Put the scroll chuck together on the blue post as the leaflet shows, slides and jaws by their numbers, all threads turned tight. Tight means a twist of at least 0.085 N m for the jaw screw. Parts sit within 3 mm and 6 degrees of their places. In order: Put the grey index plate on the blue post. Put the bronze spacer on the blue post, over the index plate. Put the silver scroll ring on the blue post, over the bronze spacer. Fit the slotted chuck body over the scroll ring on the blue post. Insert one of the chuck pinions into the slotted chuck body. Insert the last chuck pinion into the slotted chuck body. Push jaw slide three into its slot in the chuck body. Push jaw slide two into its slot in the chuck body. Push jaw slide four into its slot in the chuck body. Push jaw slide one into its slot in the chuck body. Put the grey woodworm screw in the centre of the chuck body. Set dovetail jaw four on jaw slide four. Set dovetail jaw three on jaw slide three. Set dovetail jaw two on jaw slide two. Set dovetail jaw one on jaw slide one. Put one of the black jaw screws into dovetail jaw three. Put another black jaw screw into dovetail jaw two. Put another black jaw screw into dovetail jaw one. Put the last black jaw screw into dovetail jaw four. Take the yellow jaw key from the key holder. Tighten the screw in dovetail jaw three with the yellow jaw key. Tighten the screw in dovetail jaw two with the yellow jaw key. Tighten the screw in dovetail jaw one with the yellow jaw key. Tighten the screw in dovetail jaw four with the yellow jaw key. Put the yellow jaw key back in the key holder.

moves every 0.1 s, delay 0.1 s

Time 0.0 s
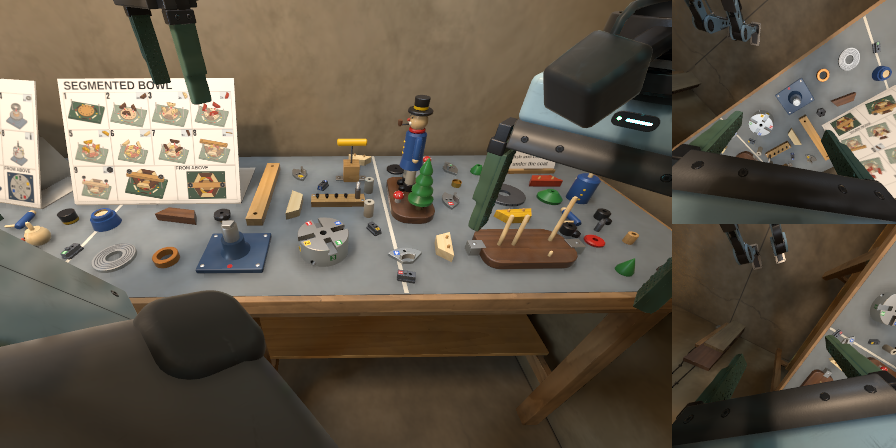C539 R546544293500600500429500571110e585503228 L455525346501600499430501571110e397490296 E546539

hold
R500501500 L500501500
Re501498500 Le499498501
Re501496500 Le498495501
Re501494500 Le497493502
R500502500e502493500 L500502500e496491503
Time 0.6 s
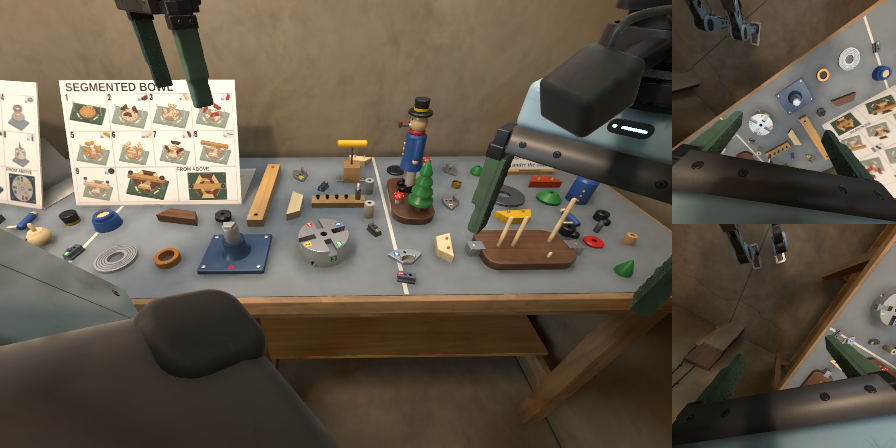C539 R547547293500600500429500571110e586504228 L455528346501600499430501571110e397491297 E546539

Re501490499 Le496489503
Re501489499 Le496487503
R501501500e501488499 Le495486504
R501501501e500486498 Le495484504
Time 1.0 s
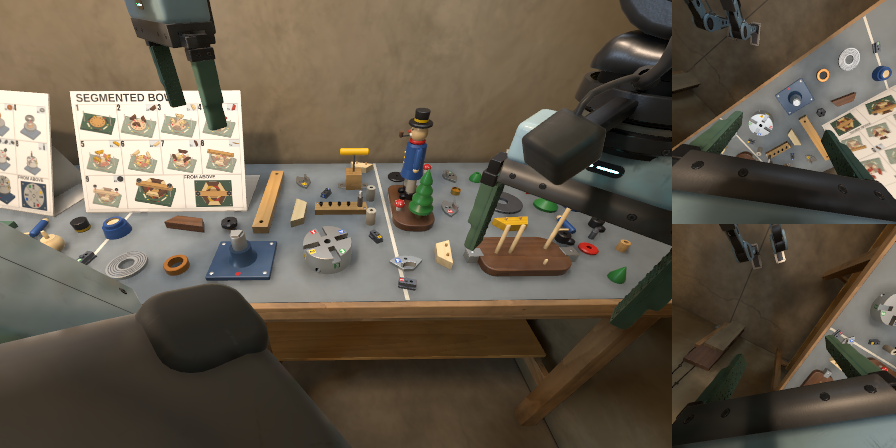C539 R549554295500600500429500571110e588506230 L457536348501600499430501571110e397493300 E546539

Re499486498 L500501501e495483504
Re498486498 Le496483505
Re496486497 Le496483505
Re495486497 L500500500e496483505
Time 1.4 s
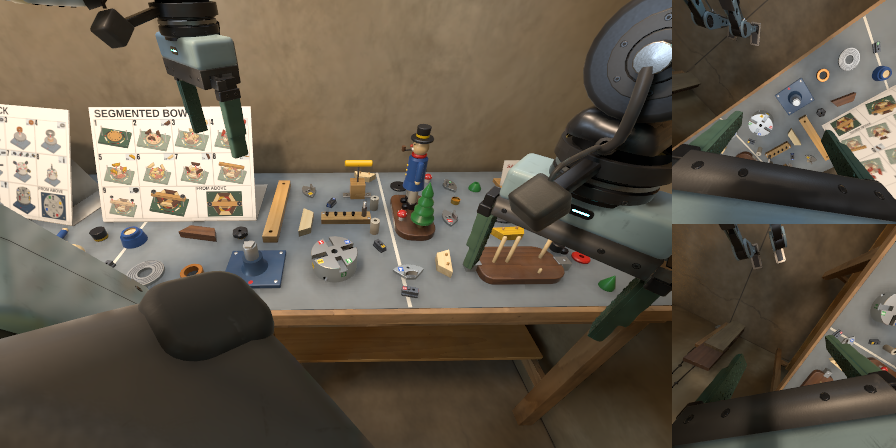C539 R553565299500600500429500571110e591511233 L461547353501600499429501571110e399496306 E546539

R500500500e494487497 Le497484505
Re494489497 L500500500e498486504
R500500500e494491497 L500500500e499489503
Re494492497 L500499500e499491502
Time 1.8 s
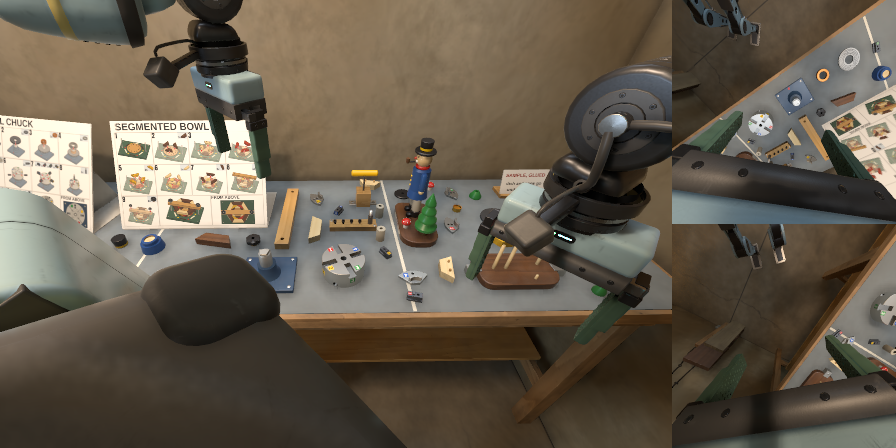C539 R558575304500600499429501571110e594516237 L467557358501600499429501571110e403500313 E546539

R500498500 L500498500e499493501
L500498500e499495500
hold
hold
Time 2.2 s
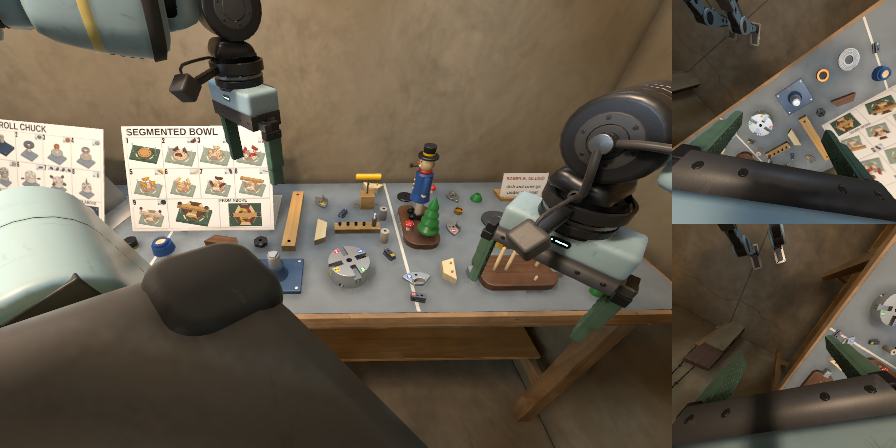C539 R561579307500600499429500571110e595518239 L469560360501600499429501571110e405501316 E546539

hold
hold
hold
hold
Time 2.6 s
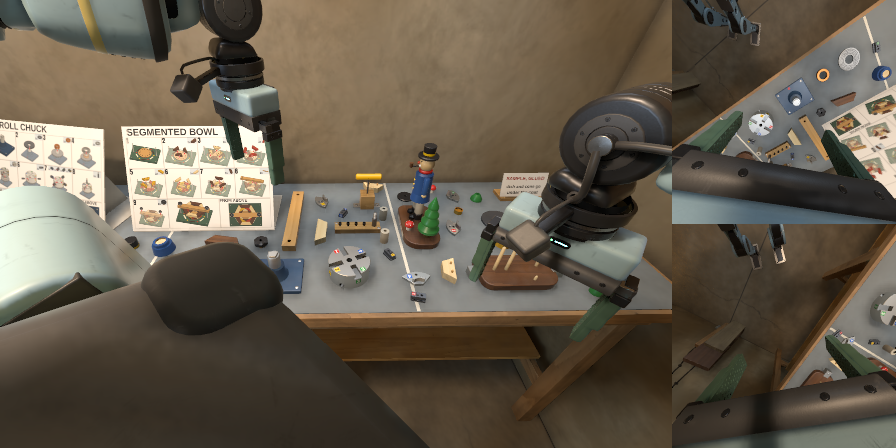C539 R561578307500600500429500571110e595518239 L469560360501600499429501571110e405501316 E546539

L499500500
L498502502501500499500e495506501
L496504504501499498500e491513503
L495507506502498498500e489518505
L495510508503498497500e487524506
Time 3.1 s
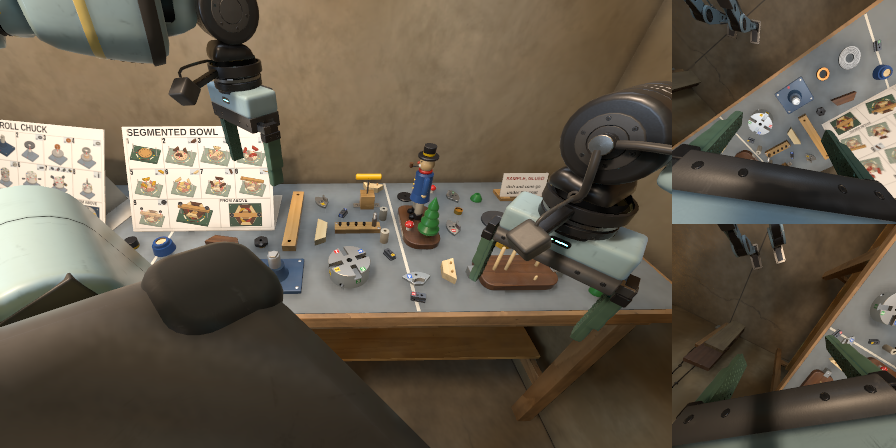C539 R561578307500600500429500571110e595518239 L468561362503600501429501570110e402506317 E546539

L497512509504498496500e486529507
L500515510504498495500e487534510
L504516511504498495500e490539513
L510516512505498494500e494542515
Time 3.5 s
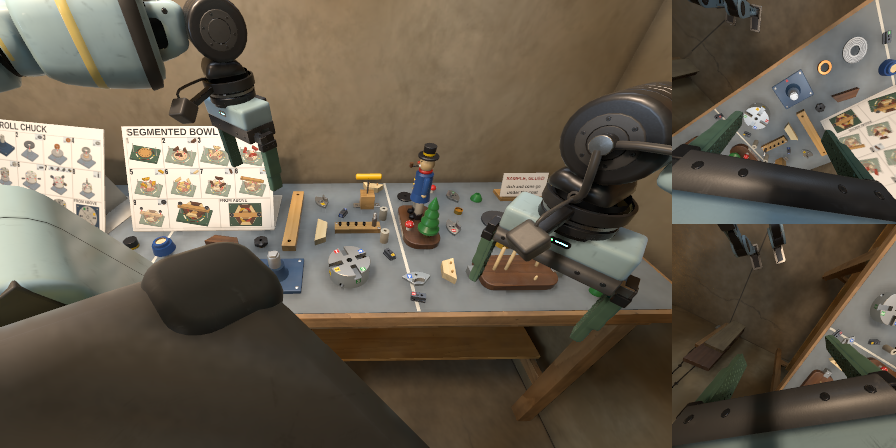C539 R561578307500600500429500571110e595518239 L468567366509599506426502568110e397521321 E546539

L517517512506499494500e499544517
L523513511507499493500e505542518
L530511510508500493500e511542520
L536506509509501493500e517540522
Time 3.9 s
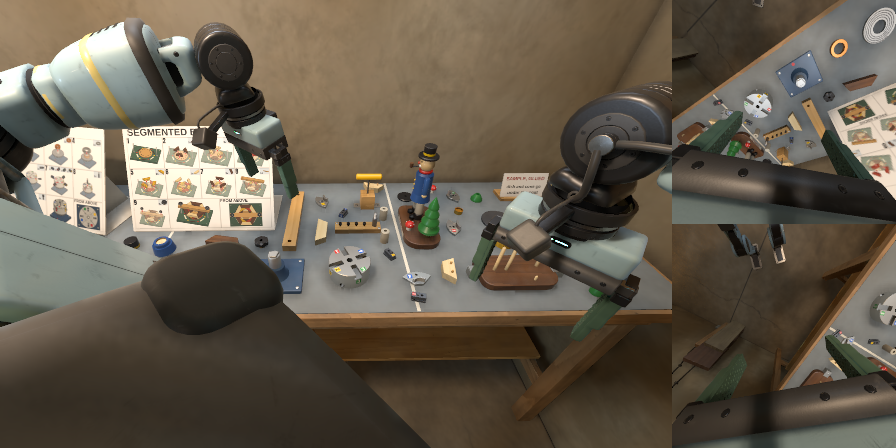C539 R561578307500600500429500571110e595518239 L476574371518597516425503566110e399539329 E546539

L540502507509502493500e522537522
L542496505509502492500e525530520
L544489503510502492500e527523519
L542492499509502493500e529520518
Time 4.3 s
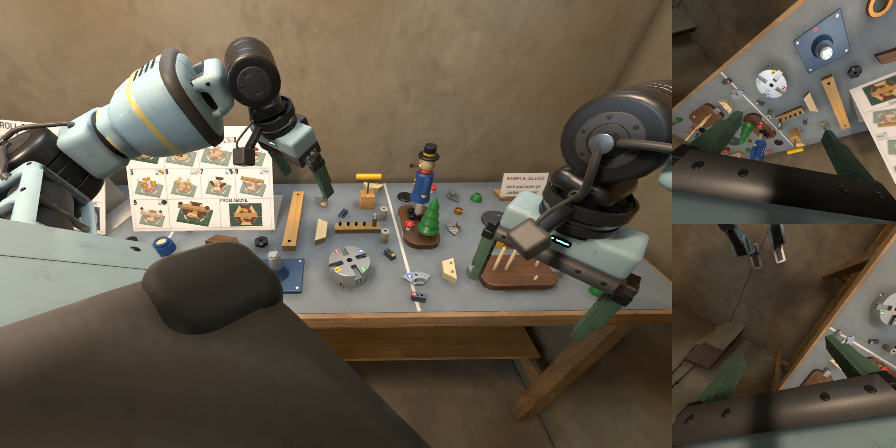C539 R561579307500600499429500571110e595518239 L495573374530591529427502569110e410553339 E546539

L538486498509502493500e526514514
L533486497508501494500e525510512
L527487497506501495500e522506510
L520490497505501496500e516504507
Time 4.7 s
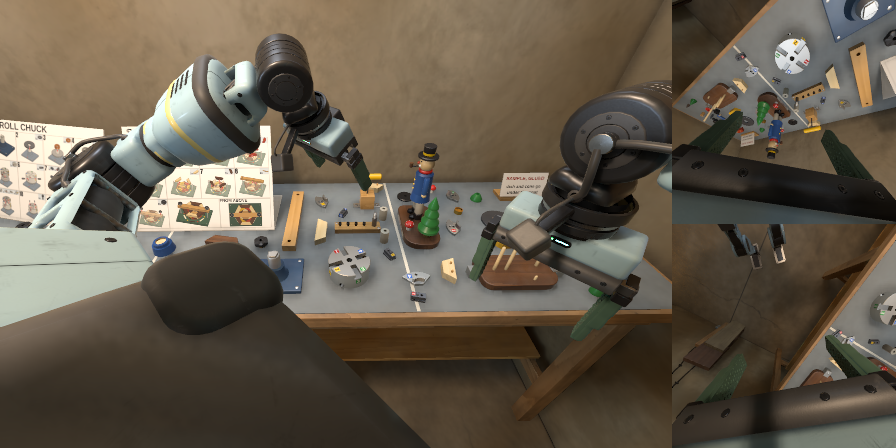C539 R561578307500600500429500571110e595518239 L509568373538584538428500570110e421558345 E546539

L513492498503501497500e509502504
L506495499502501498500
L502500500
hold
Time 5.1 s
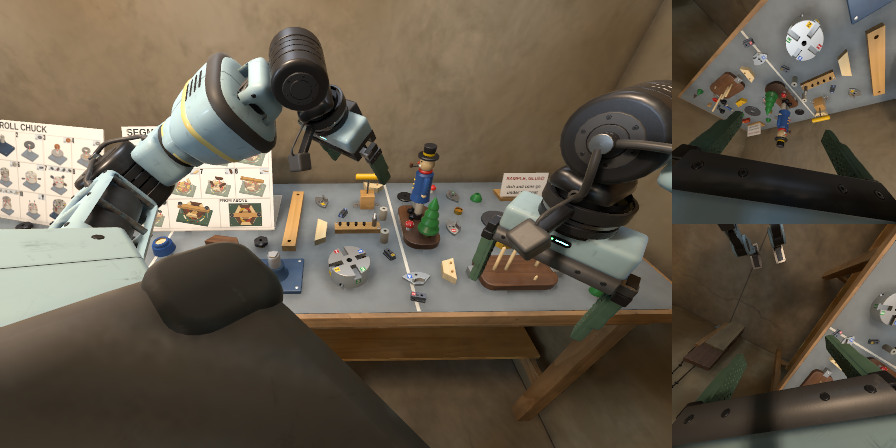C539 R561578307500600500429500571110e595518239 L514565372541581541429500571110e423558345 E546539

hold
hold
R510503492500508500500 L499504499500500500460
R522507483500517500500 L499507499499500500460
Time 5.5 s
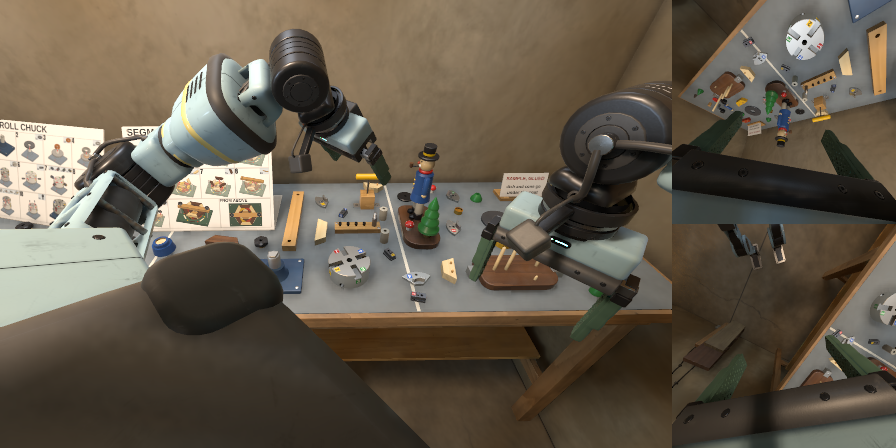C539 R563579306500600500433501574110e597517237 L514566372541581541429500571102e423558345 E546539

R533511474500525500500 L500507499499500500460
R540514468500531500500 L501505500500500500460
R544515465500534500500 L500503500500500500460
R545515464500534500500e526499459
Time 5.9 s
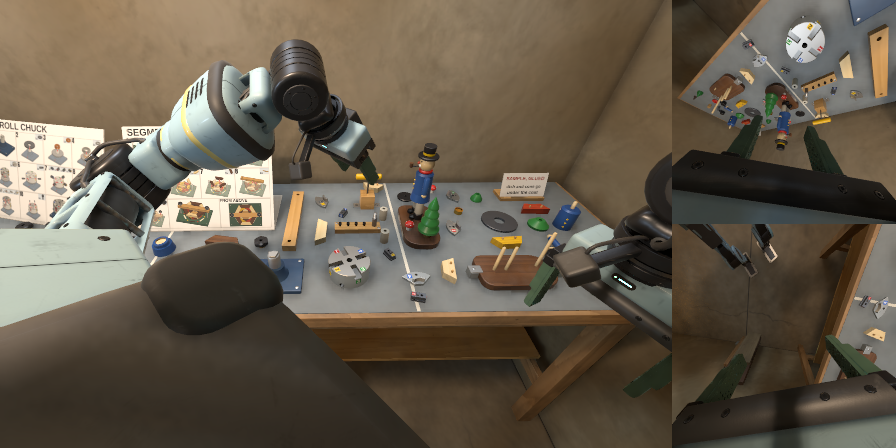C539 R581585291500600500476500597110e609517223 L513568372541581541429501571037e421559345 E546539

R544515464500534500500e522499460 L500500500
R544515464500534500500e520501459
R545515465500534500500e518504459
R545515465500534500500e515505460
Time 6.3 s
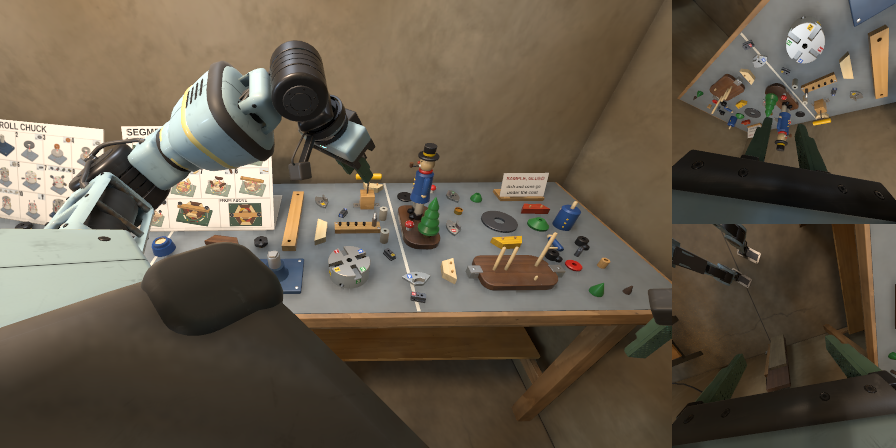C539 R598591278500600500521500598110e618518205 L513568372541582541429501571033e422559345 E546539

R544515465500534500500e512505461
R544516464500534500500e510506462
R545515465500534500500
R544515465500534500500
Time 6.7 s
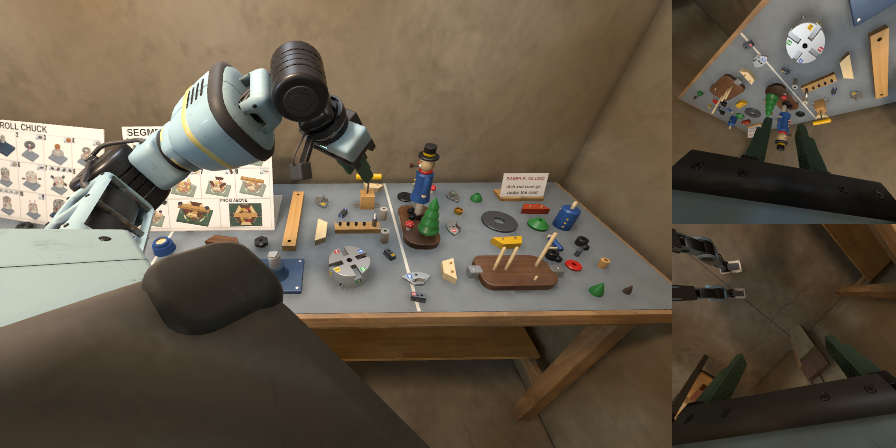C539 R618598263500600500567500574110e623521189 L513569372541582541429501571033e422559345 E546539

R543515466500533500500
R541515467500531500500e506520469
R534514472499526500500
R526513479500520500500
